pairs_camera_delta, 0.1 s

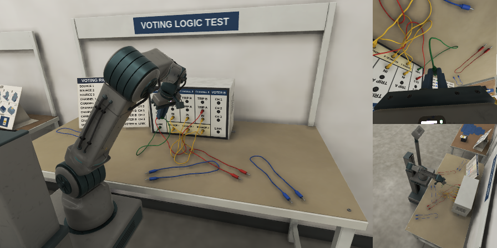R -109 -37 1003, -30 66 69, -76 27 -59, 10. Base. Camera 544, -4 -92 -39

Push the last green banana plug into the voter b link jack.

position x=+58 y=+7 z=+15 rotation rx=+0.3 ry=+12.6 rz=+5.0 grip=-10 | base forward=+0 left=+0 turn_left=+0.0
